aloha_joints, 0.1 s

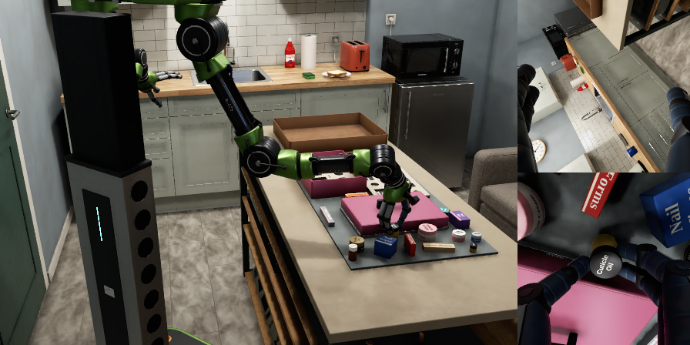R joints 67 20 78 29 -69 131, 348 -712 59, 0 0 -100, -93 37 0, 25, tips 0 -21 145, 12 21 147, -12 21 147. L joints 26 -3 142 0 -109 -48, 499 349 315, 89 -10 -45, -36 45 -81, 126, tips 0 75 145, 12 -74 147, -12 -74 147. Torso joints 756. Base. Camera -1055 -1222 827, 75 54 -38, 58 -82 -2
[0.455, -0.053, 2.474, 0.005, -1.903, -0.831, 1.00, 0.000, 0.075, 0.145, 0.012, -0.074, 0.147, -0.012, -0.074, 0.147, 1.162, 0.342, 1.357, 0.507, -1.209, 2.292, 0.20, 0.000, -0.021, 0.145, 0.012, 0.021, 0.147, -0.012, 0.021, 0.147, 0.756, 0.000, 0.000, 0.000]

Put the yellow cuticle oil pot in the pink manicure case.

[0.456, -0.053, 2.474, 0.005, -1.903, -0.831, 1.00, 0.000, 0.075, 0.145, 0.012, -0.074, 0.147, -0.012, -0.074, 0.147, 1.162, 0.344, 1.394, 0.501, -1.243, 2.312, 0.08, 0.000, -0.013, 0.143, 0.012, 0.015, 0.145, -0.012, 0.014, 0.145, 0.756, 0.000, 0.000, 0.000]
